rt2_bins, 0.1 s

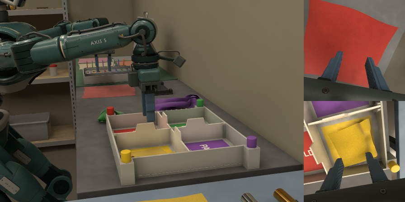R 462 -610 135, 2 0 -100, 1 -100 0, 44. L 403 243 119, -1 0 -100, -100 0 1, 44. Base. Camera 308 -1485 401, 18 95 -25, 98 -19 -4

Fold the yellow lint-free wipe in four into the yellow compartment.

0 129 128 127 128 128 135 147 128 128 128 128 128 128 152 128 128 128
